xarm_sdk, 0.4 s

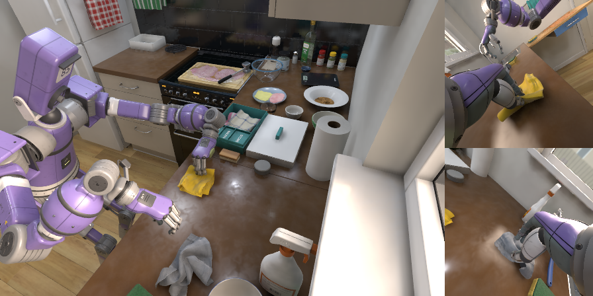R 641 -209 133, 9 1 -100, 99 9 9, 29, tips 15 25 125, 21 69 125, 4 69 125, -13 69 122. L 615 85 33, -1 -35 -94, 6 93 -35, 0, tips 12 -38 125, 21 -50 125, 3 -50 126, -12 -47 121. Base. Camera 934 -534 754, -25 71 -66, 96 29 -5
right.set_servo_cartesian([641.4, -209.5, 133.3, 174.8, 0.1, 95.2])
right.set_gripper_position(254)
right.move_thumb(14.8, 25.0, 124.5)
right.move_index(20.6, 68.7, 125.4)
right.move_middle(4.2, 68.7, 125.3)
right.move_ring(-12.6, 68.9, 121.7)
left.set_servo_cartesian([615.5, 84.6, 32.7, -159.5, 0.7, 176.3])
left.set_gripper_position(0)
left.move_thumb(12.5, -37.7, 124.7)
left.move_index(21.1, -49.8, 125.5)
left.move_middle(2.9, -49.6, 125.9)
left.move_ring(-12.5, -47.1, 121.4)
base.move(0.0, 0.0, 0.0)

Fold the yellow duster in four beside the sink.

right.set_servo_cartesian([641.3, -209.3, 133.5, 174.8, 0.1, 95.2])
right.move_thumb(14.9, 24.3, 125.0)
right.move_index(20.9, 69.4, 125.4)
right.move_middle(4.2, 69.4, 125.8)
right.move_ring(-12.1, 69.0, 121.9)
left.set_servo_cartesian([615.8, 89.4, 28.3, -159.8, 0.6, 176.3])
left.move_thumb(20.5, -78.5, 102.4)
left.move_index(18.5, -25.5, 113.0)
left.move_middle(5.1, -36.1, 118.2)
left.move_ring(-12.5, -47.4, 121.7)
base.move(-0.1, 0.0, 0.0)
